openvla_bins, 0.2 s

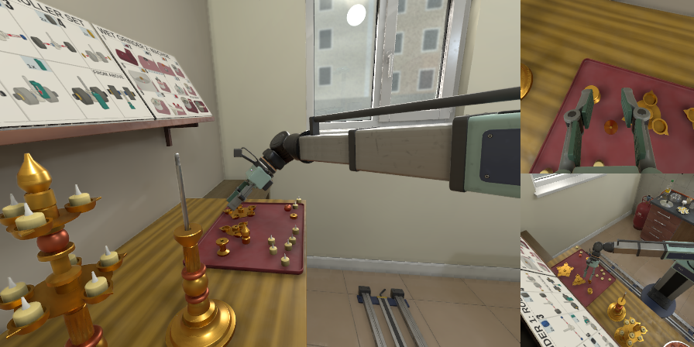R -82 86 707, -69 72 5, -17 -23 96, 37. Camera 403, -6 -97 -25

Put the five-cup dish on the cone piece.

129 129 164 128 128 128 98
